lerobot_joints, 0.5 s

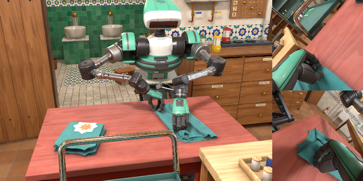R joints 73 56 -70 113 105 -63 -53, 419 -86 17, -1 8 -100, -16 98 8, 3, tips 15 38 124, 21 55 125, 4 56 125, -13 57 122, -28 59 110. L joints 89 14 -82 71 50 -64 48, 657 -36 29, 0 0 -100, -97 25 0, 12, tips 15 -33 124, 21 -61 125, 4 -61 125, -12 -61 121, -28 -63 110. Torso joints 176. Base. Camera 1730 -342 644, -93 10 -36, 12 99 -1
{"right_j1.pos": 72.8, "right_j2.pos": 56.5, "right_j3.pos": -70.3, "right_j4.pos": 113.4, "right_j5.pos": 105.0, "right_j6.pos": -63.4, "right_j7.pos": -52.8, "right_grip.pos": 3, "right_thumb_x.pos": 15.2, "right_thumb_y.pos": 37.7, "right_thumb_z.pos": 124.2, "right_index_x.pos": 20.9, "right_index_y.pos": 55.4, "right_index_z.pos": 125.2, "right_middle_x.pos": 4.2, "right_middle_y.pos": 55.8, "right_middle_z.pos": 125.2, "right_ring_x.pos": -12.9, "right_ring_y.pos": 56.9, "right_ring_z.pos": 121.8, "right_little_x.pos": -27.9, "right_little_y.pos": 58.9, "right_little_z.pos": 109.6, "left_j1.pos": 89.5, "left_j2.pos": 13.7, "left_j3.pos": -81.9, "left_j4.pos": 71.3, "left_j5.pos": 49.8, "left_j6.pos": -64.2, "left_j7.pos": 48.1, "left_grip.pos": 13, "left_thumb_x.pos": 14.9, "left_thumb_y.pos": -33.3, "left_thumb_z.pos": 124.1, "left_index_x.pos": 20.8, "left_index_y.pos": -60.7, "left_index_z.pos": 124.9, "left_middle_x.pos": 4.2, "left_middle_y.pos": -60.8, "left_middle_z.pos": 124.8, "left_ring_x.pos": -12.5, "left_ring_y.pos": -60.9, "left_ring_z.pos": 121.4, "left_little_x.pos": -28.0, "left_little_y.pos": -63.4, "left_little_z.pos": 109.5, "t1.pos": 175.7, "forward.pos": 0.0, "left.pos": 0.0, "turn_left.pos": 0.0}

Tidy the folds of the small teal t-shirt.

{"right_j1.pos": 72.6, "right_j2.pos": 56.3, "right_j3.pos": -70.5, "right_j4.pos": 113.1, "right_j5.pos": 104.9, "right_j6.pos": -63.3, "right_j7.pos": -53.0, "right_grip.pos": 4, "right_thumb_x.pos": 14.4, "right_thumb_y.pos": 37.3, "right_thumb_z.pos": 124.9, "right_index_x.pos": 21.0, "right_index_y.pos": 56.5, "right_index_z.pos": 125.1, "right_middle_x.pos": 4.2, "right_middle_y.pos": 55.8, "right_middle_z.pos": 126.1, "right_ring_x.pos": -12.9, "right_ring_y.pos": 57.4, "right_ring_z.pos": 121.8, "right_little_x.pos": -27.0, "right_little_y.pos": 59.4, "right_little_z.pos": 109.5, "left_j1.pos": 88.8, "left_j2.pos": 11.8, "left_j3.pos": -81.4, "left_j4.pos": 64.4, "left_j5.pos": 48.9, "left_j6.pos": -59.6, "left_j7.pos": 45.1, "left_grip.pos": 13, "left_thumb_x.pos": 15.2, "left_thumb_y.pos": -33.4, "left_thumb_z.pos": 124.4, "left_index_x.pos": 20.8, "left_index_y.pos": -60.9, "left_index_z.pos": 124.9, "left_middle_x.pos": 4.2, "left_middle_y.pos": -61.1, "left_middle_z.pos": 124.9, "left_ring_x.pos": -12.5, "left_ring_y.pos": -61.6, "left_ring_z.pos": 121.4, "left_little_x.pos": -27.9, "left_little_y.pos": -63.4, "left_little_z.pos": 109.5, "t1.pos": 175.5, "forward.pos": 0.1, "left.pos": -0.2, "turn_left.pos": 0.0}
